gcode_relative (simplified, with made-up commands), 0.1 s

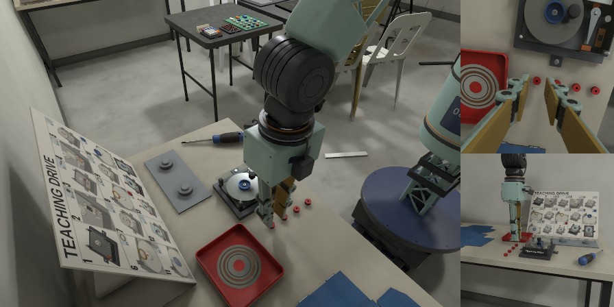R 911 -60 839, 0 0 -100, -100 -4 0, 28. Base. Camera 1180 197 1360, -39 -62 -68, -84 55 -3

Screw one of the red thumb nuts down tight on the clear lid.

G91 G1 X0.2 Y0.1 Z-0.8 A-0.2 B0.1 C0.3 S27.8
